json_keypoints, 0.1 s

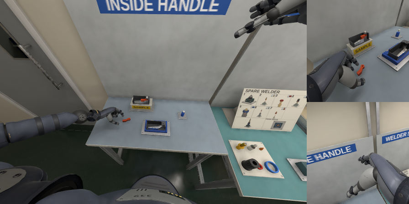R 488 -191 588, 56 59 -59, 82 -51 26, 96, tips 15 -12 123, 21 106 124, 4 106 125, -13 107 122, -28 104 102. L 458 272 70, -1 -49 -87, -97 21 -11, 29, tips 15 -17 125, 15 -77 126, 6 -44 74, -10 -40 66, -22 -39 60. Base. Head 7 49. Camera 128 10 649, 66 8 -75, 13 -99 0
{"right": {"points": [421.7, -261.7, 658.8, 441.0, -161.5, 573.0, 535.9, -220.9, 603.4], "thumb": [14.9, -12.0, 123.1], "index": [21.1, 105.6, 124.2], "middle": [3.9, 106.2, 125.3], "ring": [-12.5, 106.7, 121.6], "little": [-28.2, 104.4, 102.2]}, "left": {"points": [459.6, 331.7, 173.9, 434.8, 277.5, 66.8, 482.2, 267.2, 72.3], "thumb": [14.5, -16.6, 124.8], "index": [15.3, -77.3, 125.8], "middle": [6.4, -43.7, 74.1], "ring": [-10.1, -39.9, 66.2], "little": [-21.6, -38.7, 59.9]}, "base": [0.0, 0.0, 0.000], "head": [0.127, 0.849]}

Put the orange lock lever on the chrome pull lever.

{"right": {"points": [421.7, -261.6, 658.8, 440.9, -161.4, 573.0, 535.8, -220.8, 603.4]}, "left": {"points": [458.8, 333.4, 169.6, 439.2, 274.2, 64.2, 487.5, 268.1, 70.0], "thumb": [14.7, -16.5, 124.8], "index": [14.9, -77.3, 125.8], "middle": [6.4, -43.3, 74.3], "ring": [-10.2, -39.8, 66.1], "little": [-21.3, -38.7, 60.0]}}
